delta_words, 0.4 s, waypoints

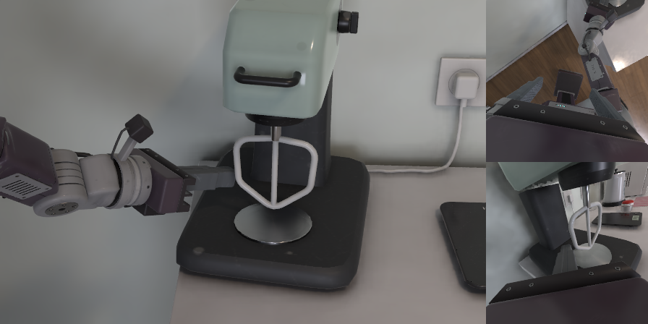R -20 536 999, 76 28 59, 62 -1 -79, 0. L -336 281 822, 0 100 0, 68 0 -73, 110. Camera 635, 0 46 89, 100 -1 0

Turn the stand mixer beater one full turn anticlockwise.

R right 14 down 3 near 38 tipaway 0 open 1 L right 0
